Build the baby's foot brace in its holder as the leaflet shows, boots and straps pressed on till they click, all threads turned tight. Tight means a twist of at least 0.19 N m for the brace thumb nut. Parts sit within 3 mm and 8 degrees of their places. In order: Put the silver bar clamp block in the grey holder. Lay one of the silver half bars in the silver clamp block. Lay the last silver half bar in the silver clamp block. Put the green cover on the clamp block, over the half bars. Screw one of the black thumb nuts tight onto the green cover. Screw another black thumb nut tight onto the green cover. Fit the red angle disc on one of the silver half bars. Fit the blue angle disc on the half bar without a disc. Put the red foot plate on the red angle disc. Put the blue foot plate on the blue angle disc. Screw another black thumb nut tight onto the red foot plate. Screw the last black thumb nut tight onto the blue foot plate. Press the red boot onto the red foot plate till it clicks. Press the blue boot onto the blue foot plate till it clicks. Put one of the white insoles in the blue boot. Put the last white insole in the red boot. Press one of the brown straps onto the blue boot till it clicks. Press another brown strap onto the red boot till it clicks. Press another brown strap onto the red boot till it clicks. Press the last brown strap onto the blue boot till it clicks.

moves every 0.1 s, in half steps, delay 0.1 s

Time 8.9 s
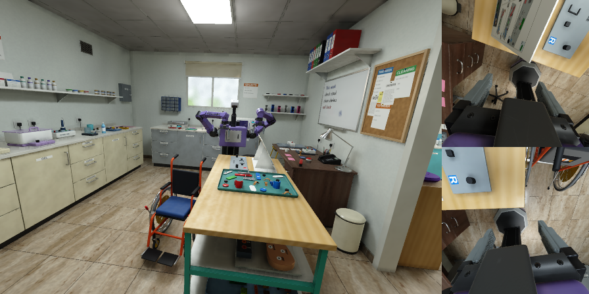C513 R512580740500600500400500496094e443530786 L604566734500600500400500496094e652533799

hold
R500496500 L500496500
R500488500e500488500 L500488500e500488500
R500476500e500476500 L500476500e500476500
R500462500e500460500 L500462500e500462500
R499450502e500452500 L500450500e500450500
R499436502e502444501 L500436500e496442502
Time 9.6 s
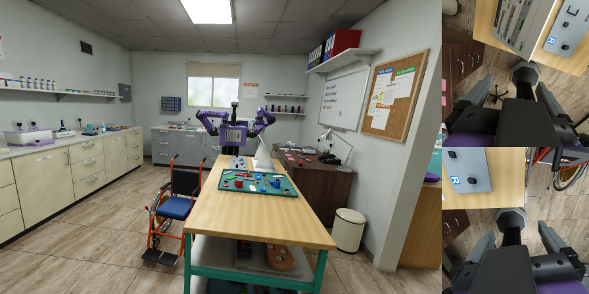C513 R512576740500600500400500496094e443525786 L604562734500600500400500496094e652528799

R500434500e502442501 L500434500e496440502
R500436500e502442501 L500436500e497440500
R500442500e502442501 L499440502e500442500
R500442500e500442500 L499442502e500442500
R500442500e500442500 L499442502e500442500
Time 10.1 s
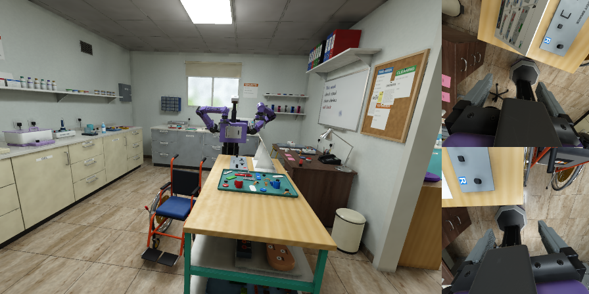C513 R512564740500600500400500496094e443516787 L604550733500600500400500496094e651518799

R500440500e500442500 L500442500e500442500
R500444500e500442500 L500444500e500442500
R500444500e500442500 L500444500e500442500
R500444500e500442500 L500442500e500442500
R500442500e500442500 L500442500e500442500
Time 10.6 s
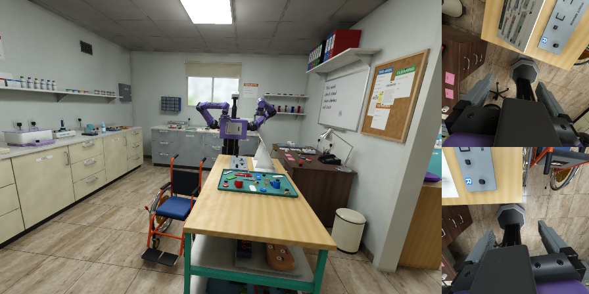C513 R512553740500600500400500496094e443504787 L604539734500600500400500496094e651507799

R500442500e500442500 L500442500e500442500
R500442500e500442500 L500442500e500442500
R500442500e500442500 L500442500e500442500
R500442500e500442500 L500442500e500442500
R500442500e500442500 L500442500e500442500
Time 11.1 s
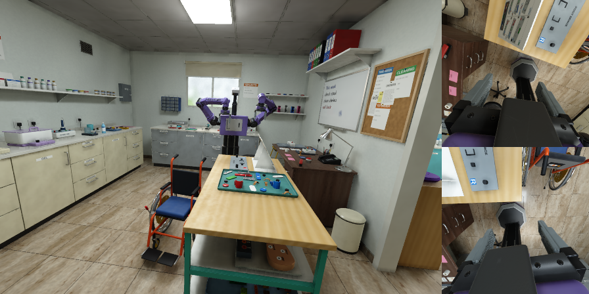C513 R512542740500600500400500496094e443493787 L604528733500600500400500496094e651495799

R500444500e500444500 L500444500e503444500
R500450500e498446499 L499450502e504448498
R500462500e497454497 L499462502e507456498
hold
hold
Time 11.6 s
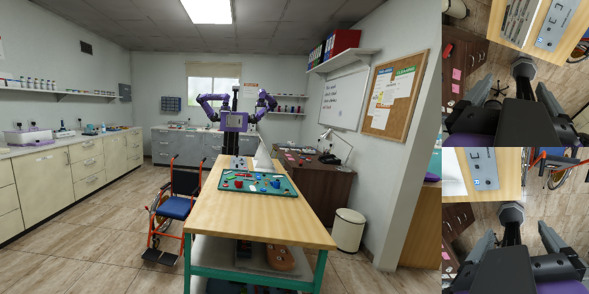C513 R512531740500600500400500496094e443482786 L604517734500600500400500496094e651485799

L501496498
R500498500
hold
hold
hold
B500500498
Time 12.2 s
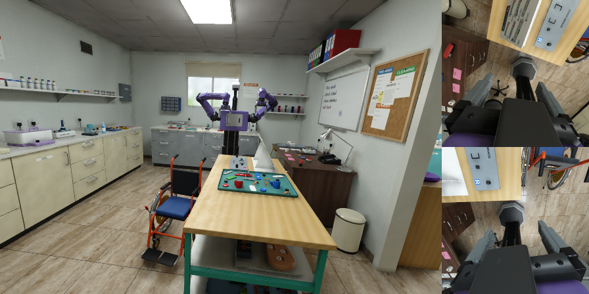C513 R512530740500600500400500496094e443480786 L604516733500600500400500496094e652483799

B500500494
B500500487
B500500481
B500500475
B500500469
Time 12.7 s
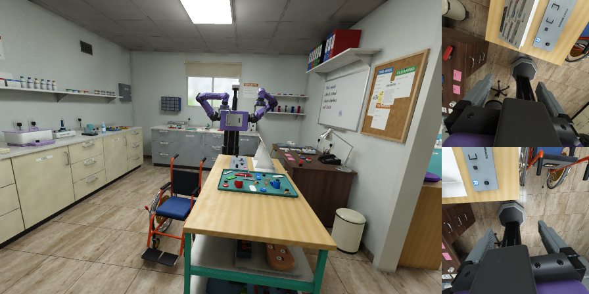C513 R509530741500600500400500500094e440480791 L600516731500600500400500500094e649483793

R499498502 B500500463
R499498502 B500500458
L497500500 B500500453
B500500448
R497500500 B500500442
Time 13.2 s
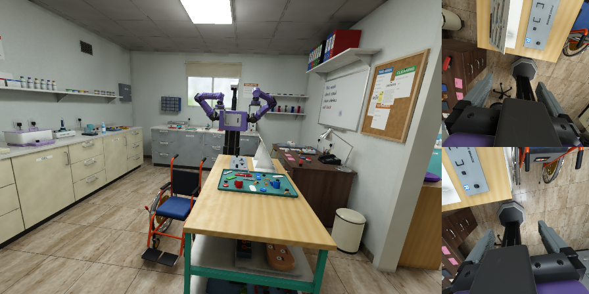C513 R496530746500600500401500513094e435480804 L585516725500600500401500512094e643483781

B500500438
B500500434
R499500502 B500500430
B500500425
B500500422
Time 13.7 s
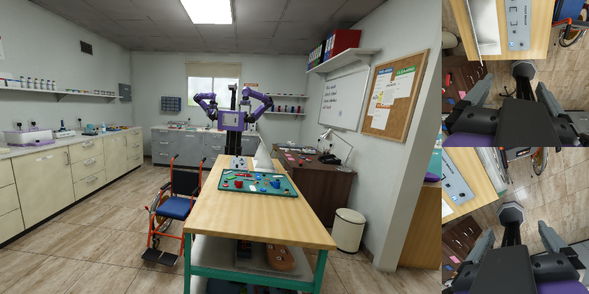C513 R475530759500600500406500535094e429480829 L557516718500600500406500534094e627483760

B500500420
B500500417
L499498502 B500500414
B500500412
R500500503 B500500411
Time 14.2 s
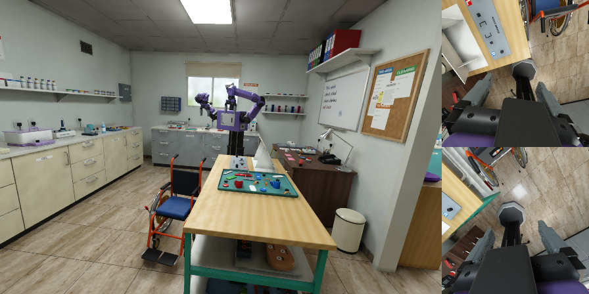C513 R453530784500600500422500563094e432480869 L517516720500600500422500562094e593483736

B500500410
B500500410
B500500410
B500500409
B500500410
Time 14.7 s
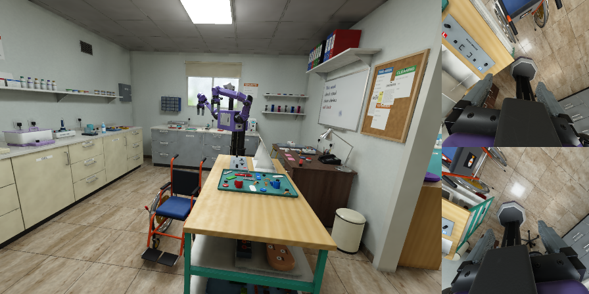C513 R440530813500600500443500582094e442480897 L483516732500600500443500582094e564483726

B500500411
B500500413
B500500414
B500500417
B500500419
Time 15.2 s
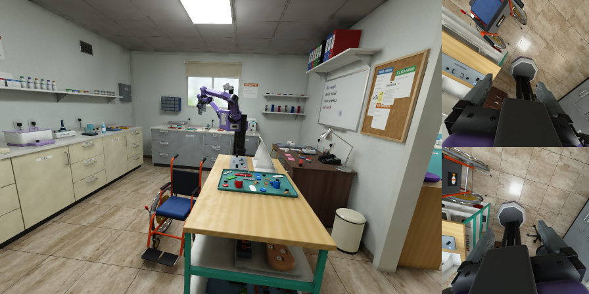C513 R436530846500600500472500596094e465480925 L452516756500600500472500596094e527483725

B500500422
B500500426
B500500430
L501500498 B500500434
B500500438
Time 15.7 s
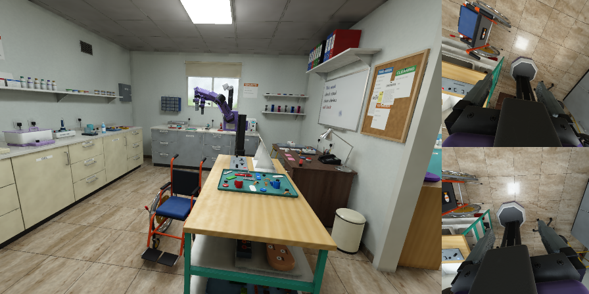C513 R441530875500600500499500600094e490480943 L432516784500600500499500600094e496483734

B500500443
B500500448
R500498497 B500500453
B500500459
L500500497 B500500465
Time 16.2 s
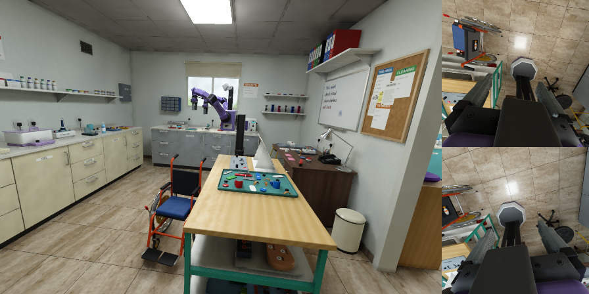C513 R450530894500600500519500598094e512480951 L423516807500600500519500598094e475483745

B500500470
B500500475
L501500498 B500500482
R498500499 L501500498 B500500488
hold
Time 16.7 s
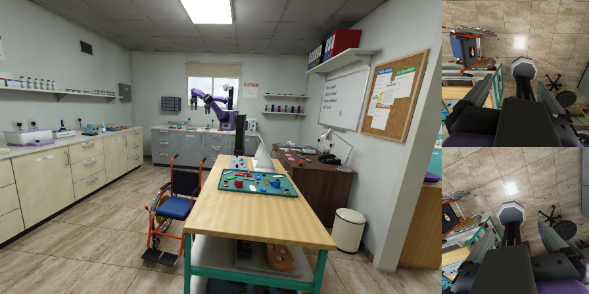C513 R456530904500600500530500596094e524480954 L420516820500600500529500596094e465483753

hold
L500500497
hold
hold
hold
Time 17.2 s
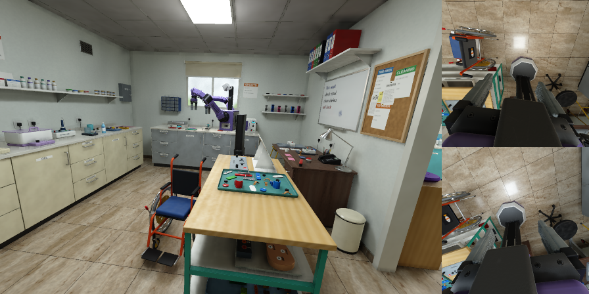C513 R456530904500600500530500595094e524480954 L419516820500600500530500595094e465483753

hold
B501500501
B504500502
B508500504
B512500507
B516500509
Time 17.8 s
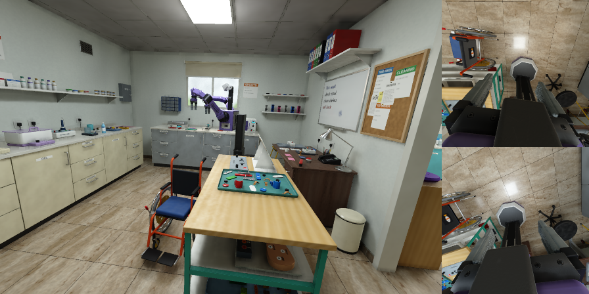C513 R455530904500600500530500596094e522480954 L419516820500600500529500596094e464483753

B520500511
B524500513
B528500516
B531501518
B535501520
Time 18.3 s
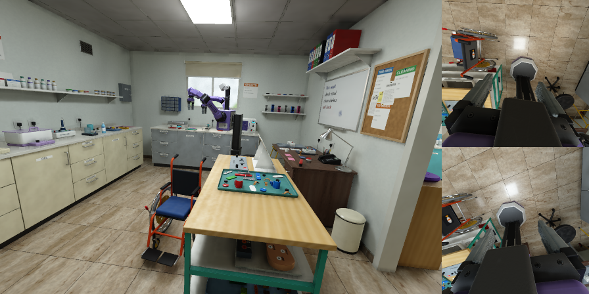C513 R442530903500600500526500597094e507480956 L409516818500600500525500597094e457483753

B538501521
B542501521
B545501524
L498500499 B549501526
B552501528
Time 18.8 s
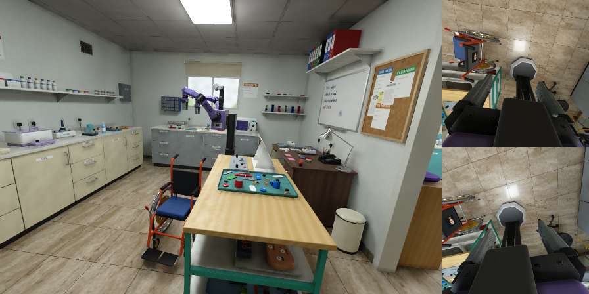C513 R418530901500600500518500598094e478480958 L392516813500600500518500598094e445483752

R497500497 B555502530
B557502532
B560502533
B563502533
B566502535
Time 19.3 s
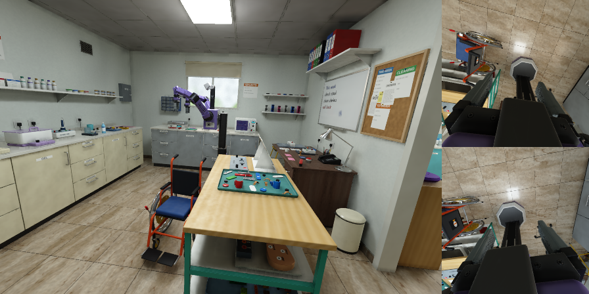C513 R384530894500600500507500600094e438480958 L368516803500600500507500600094e428483749

B568502537
B569503538
B571503540
B573503539
B575503539
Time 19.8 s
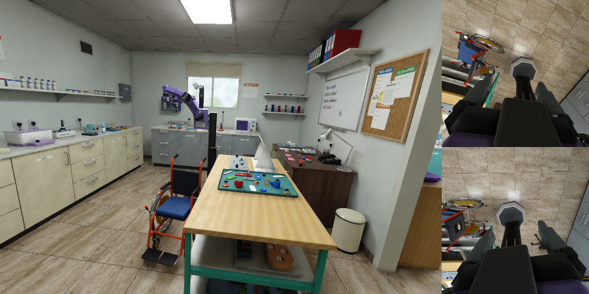C513 R344530880500600500493500600094e389480951 L341516789500600500493500600094e407483742

B576503541
B577503541
B579503542
B580503543
B580503544
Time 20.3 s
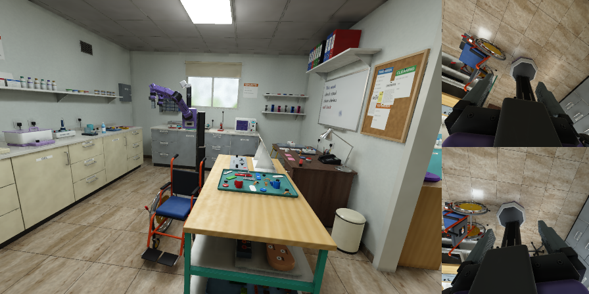C513 R302530859500600500479500598094e336480935 L312516768500600500478500598094e385483732

B580504544
B580504544
B580504543
B580503541
B580503542
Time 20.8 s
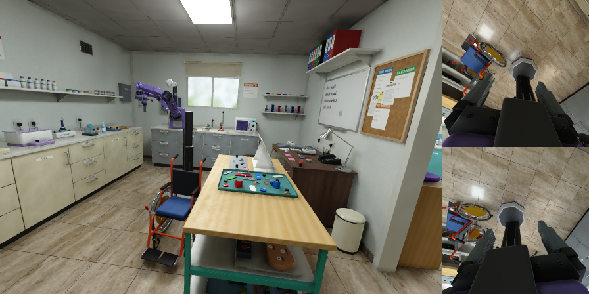C513 R262530830500600500463500593094e283480911 L286516741500600500463500593094e364483718

B579503543
B578504544
B578504542
L504500498 B577503540
B575503538
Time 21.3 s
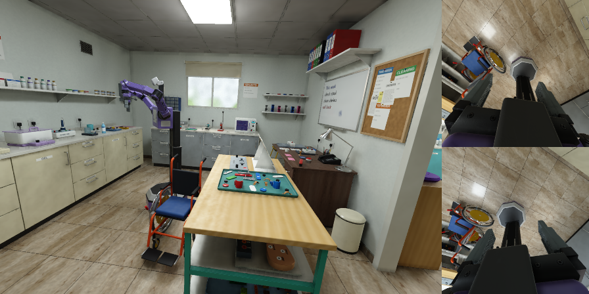C513 R224530791500600500448500585094e227480871 L264516709500600500447500585094e342483697

B573503539
B572503539
B570503537
B568503537
B565503535
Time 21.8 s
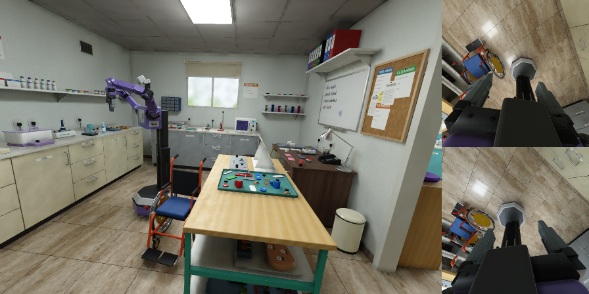C513 R200530759500600500437500578094e196480842 L250516682500600500437500578094e331483682

B563502532
B561502530
B558502530
B555502529
B552502526
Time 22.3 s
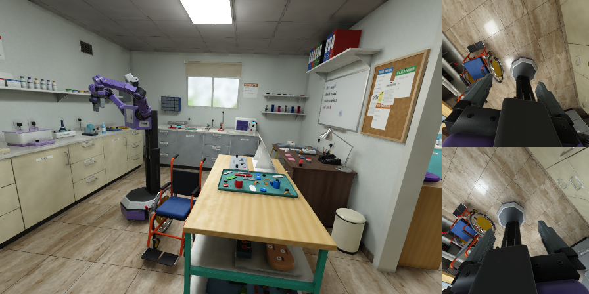C513 R180530721500600500427500568094e163480801 L240516652500600500427500568094e320483662

B549501524
B546501522
B542501520
B539501520
B536501517
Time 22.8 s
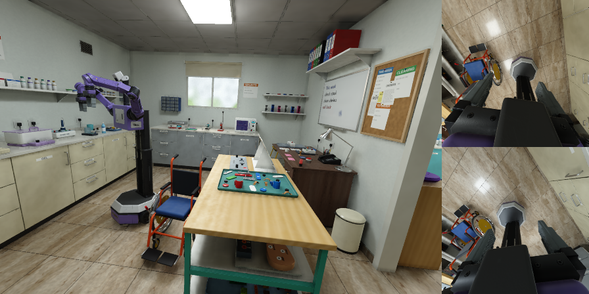C513 R171530697500600500422500562094e148480778 L236516633500600500421500562094e315483651

R502500504 L500500503 B532500515
R500500503 B528500512
B524500511
B521500511
B517500509
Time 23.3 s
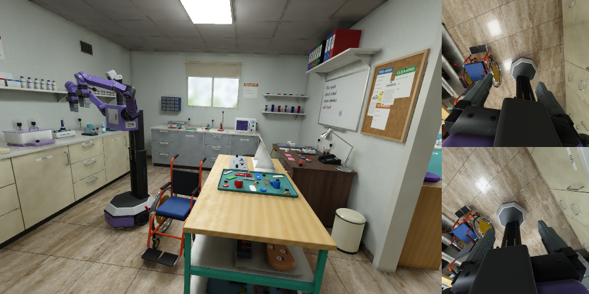C513 R164530679500600500418500557094e137480759 L233516619500600500418500557094e311483642

B513500507
B509500506
hold
B502500504
B503500504
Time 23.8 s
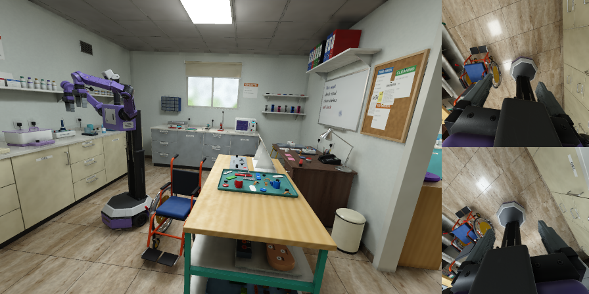C513 R162530672500600500417500556094e134480751 L232516613500600500417500556094e310483638

L502498501 B507500506
B511500507
B515500508
B519500509
B523500511
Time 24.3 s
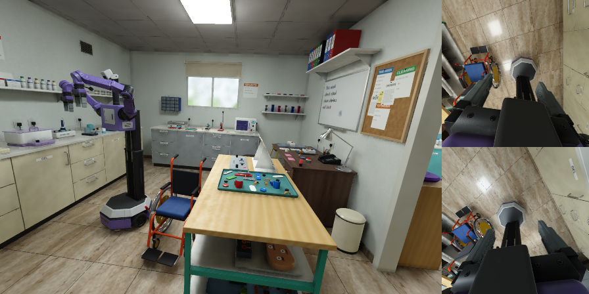C513 R162530667500600500416500554094e131480745 L233516610500600500416500554094e310483636

B527500513
B530500516
B534501518
B538501521
R501500496 B541501521
